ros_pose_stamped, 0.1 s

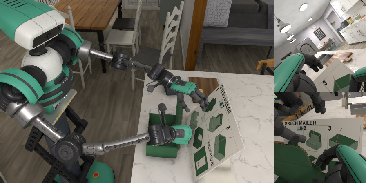R 652 -58 216, -8 72 -69, 99 14 3, 28, tips 15 26 124, 23 69 126, 6 68 125, -10 40 66, -22 39 59. L 698 -33 325, 54 -19 -82, -77 27 -57, 63, tips 15 -8 124, 24 -85 125, 6 -86 126, -10 -40 66, -21 -40 59. Base. Camera 629 -768 961, -18 77 -62, 97 23 0
right_pose: {position: {x: 0.6525, y: -0.0575, z: 0.2160}, orientation: {x: -0.599, y: -0.699, z: -0.265, w: 0.288}}
right_gripper: {position: 0.0276}
right_thumb: {thumb_x: 0.0148, thumb_y: 0.0257, thumb_z: 0.1243}
right_index: {index_x: 0.0233, index_y: 0.0686, index_z: 0.1257}
right_middle: {middle_x: 0.0058, middle_y: 0.0679, middle_z: 0.1251}
right_ring: {ring_x: -0.0100, ring_y: 0.0401, ring_z: 0.0661}
right_little: {little_x: -0.0216, little_y: 0.0390, little_z: 0.0594}
left_pose: {position: {x: 0.6985, y: -0.0330, z: 0.3249}, orientation: {x: -0.554, y: 0.777, z: -0.245, w: 0.174}}
left_gripper: {position: 0.0625}
left_thumb: {thumb_x: 0.0150, thumb_y: -0.0080, thumb_z: 0.1242}
left_index: {index_x: 0.0242, index_y: -0.0855, index_z: 0.1255}
left_middle: {middle_x: 0.0064, middle_y: -0.0856, middle_z: 0.1257}
left_ring: {ring_x: -0.0098, ring_y: -0.0403, ring_z: 0.0661}
left_little: {little_x: -0.0211, little_y: -0.0396, little_z: 0.0591}
base: {forward: 0.0000, left: 0.0000, turn_left: 0.000}

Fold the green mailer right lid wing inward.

right_pose: {position: {x: 0.6514, y: -0.0491, z: 0.2085}, orientation: {x: -0.599, y: -0.699, z: -0.265, w: 0.287}}
right_gripper: {position: 0.0278}
right_thumb: {thumb_x: 0.0148, thumb_y: 0.0254, thumb_z: 0.1243}
right_index: {index_x: 0.0233, index_y: 0.0687, index_z: 0.1257}
right_middle: {middle_x: 0.0058, middle_y: 0.0681, middle_z: 0.1252}
right_ring: {ring_x: -0.0101, ring_y: 0.0398, ring_z: 0.0658}
right_little: {little_x: -0.0213, little_y: 0.0390, little_z: 0.0595}
left_pose: {position: {x: 0.7094, y: -0.0311, z: 0.3145}, orientation: {x: -0.553, y: 0.776, z: -0.247, w: 0.176}}
left_gripper: {position: 0.0626}
left_thumb: {thumb_x: 0.0151, thumb_y: -0.0081, thumb_z: 0.1243}
left_index: {index_x: 0.0242, index_y: -0.0857, index_z: 0.1255}
left_middle: {middle_x: 0.0063, middle_y: -0.0861, middle_z: 0.1257}
left_ring: {ring_x: -0.0098, ring_y: -0.0400, ring_z: 0.0656}
left_little: {little_x: -0.0208, little_y: -0.0395, little_z: 0.0591}
base: {forward: 0.0001, left: 0.0002, turn_left: 0.000}
